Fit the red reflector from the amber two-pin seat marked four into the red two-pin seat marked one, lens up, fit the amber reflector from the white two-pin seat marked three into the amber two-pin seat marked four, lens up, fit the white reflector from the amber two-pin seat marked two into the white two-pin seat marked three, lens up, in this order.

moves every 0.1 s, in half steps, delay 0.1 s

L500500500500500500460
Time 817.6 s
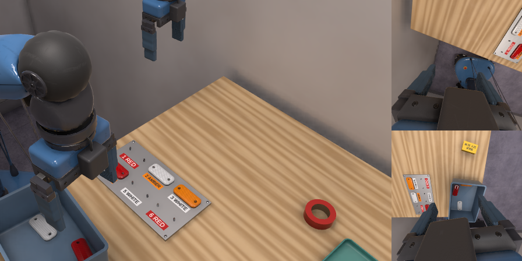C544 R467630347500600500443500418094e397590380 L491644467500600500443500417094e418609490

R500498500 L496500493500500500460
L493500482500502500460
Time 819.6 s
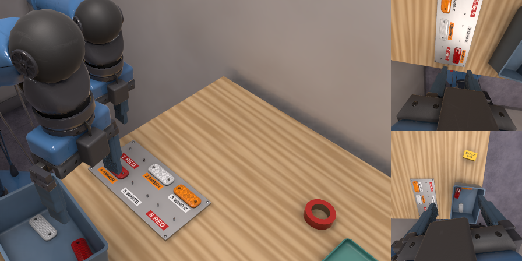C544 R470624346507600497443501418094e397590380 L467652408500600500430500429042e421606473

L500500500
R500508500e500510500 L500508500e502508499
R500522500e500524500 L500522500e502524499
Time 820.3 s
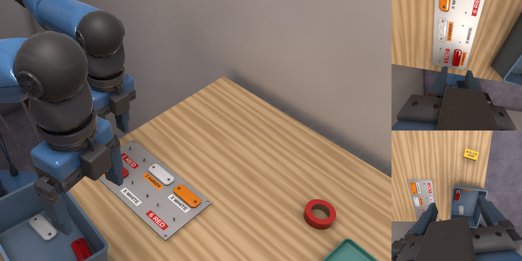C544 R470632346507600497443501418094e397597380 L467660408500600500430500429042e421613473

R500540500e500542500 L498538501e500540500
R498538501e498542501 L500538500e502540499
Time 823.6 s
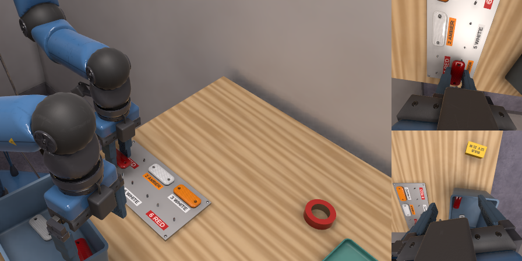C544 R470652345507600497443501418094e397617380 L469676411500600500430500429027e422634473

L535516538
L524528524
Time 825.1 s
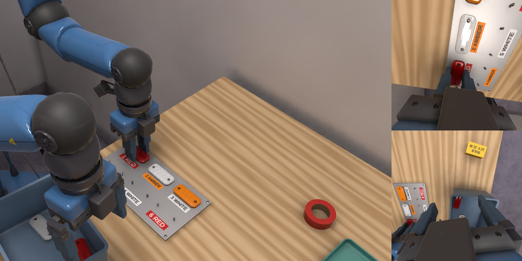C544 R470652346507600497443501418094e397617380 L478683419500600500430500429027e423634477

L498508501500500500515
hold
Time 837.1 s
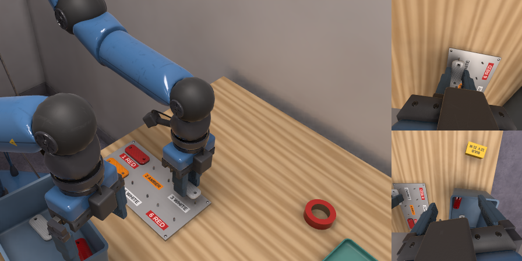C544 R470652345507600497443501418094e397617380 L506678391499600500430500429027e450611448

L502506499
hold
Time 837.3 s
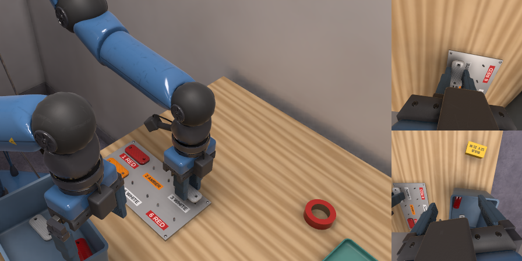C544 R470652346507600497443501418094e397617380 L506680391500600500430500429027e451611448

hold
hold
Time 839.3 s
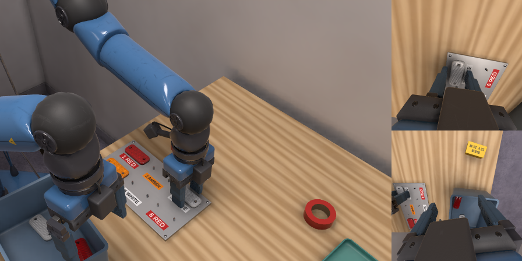C544 R470652346507600497443501418094e397617380 L506684391500600500430500429042e451610447

L500460500
L500440500
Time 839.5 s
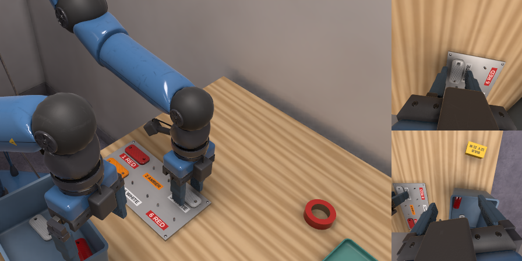C544 R470652345507600497443501418094e397617380 L506681391500600500430500429042e451611448

L500422500
L500412500
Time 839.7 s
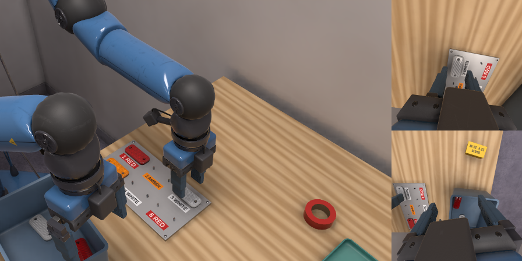C544 R470652346507600497443501418094e397617380 L506674391501600500430500429042e450612448

L498414501
L497424500
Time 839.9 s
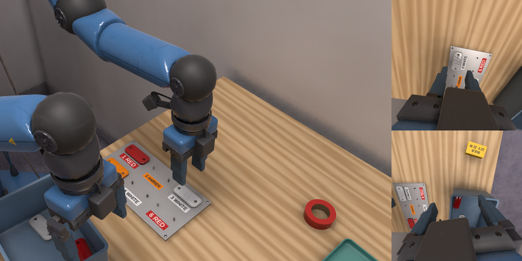C544 R470652346507600497443501418094e397617380 L506664391501600500430500429042e450612448

L499446498
L500468500
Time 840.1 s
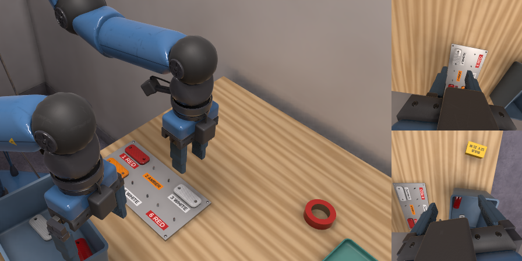C544 R470652346507600497443501418094e397617380 L506656391501600500430500429042e450611448

L500484500
hold
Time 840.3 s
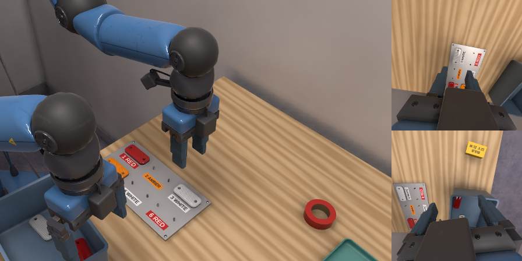C544 R470652346507600497443501418094e397617380 L506653391501600500430500429042e451610448

L500500500
hold
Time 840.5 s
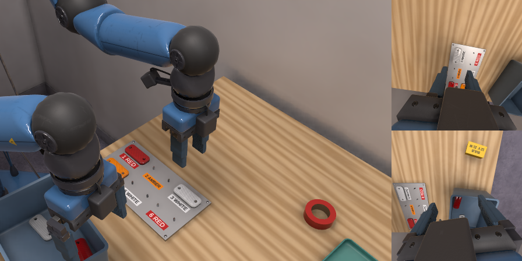C544 R470652346507600497443501418094e397617380 L506653391500600500430500429042e451610447

hold
hold
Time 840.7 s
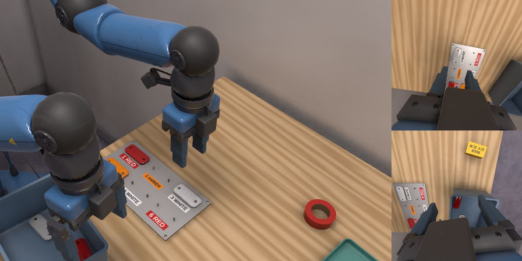C544 R470652346507600497443501418094e397617380 L506653391500600500430500429042e451610447

hold
hold
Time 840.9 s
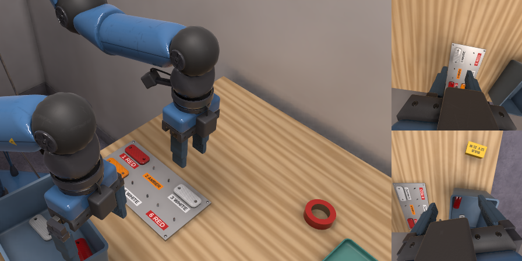C544 R470652346507600497443501418094e397617380 L506653391500600500430500429042e451610447

hold
hold
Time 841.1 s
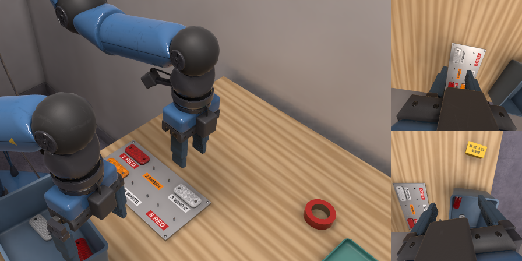C544 R470652346507600497443501418094e397617380 L506653391500600500430500429042e451610447

done
